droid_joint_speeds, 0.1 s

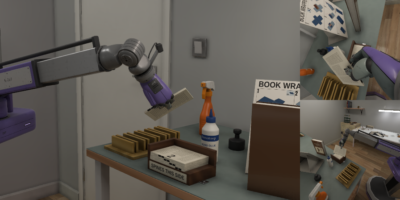R joints 15 103 258 35 -89 39, 812 -39 235, -13 83 -54, 74 -28 -61, 1, tips 15 41 121, 23 59 122, 6 55 123, -8 28 64, -17 31 57. Torso joints 655. Base. Camera 1195 -1304 487, -32 93 -19, 94 33 1

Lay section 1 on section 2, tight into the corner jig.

[0.15, -0.12, 0.055, 0.11, -0.06, 0.54, 1.00, 0.000, 0.000, 0.000, 0.000, 0.000, 0.000, 0.000, 0.000, 0.000, 0.000, 0.000, 0.000, 0.000, 0.000, 0.000, 0.000, 0.000, 0.000, 0.00]
